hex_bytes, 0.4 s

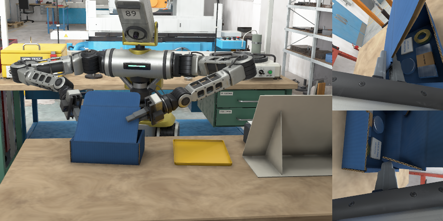R -301 474 1584, 46 48 -75, 25 -88 -41, 0. L -118 447 1523, -87 33 -36, 6 81 59, 8. Base. Camera 1433, 1 26 97, 100 -2 0

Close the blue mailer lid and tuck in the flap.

6AA8AA6618C88416A5FFE800800800800800800F62800800800
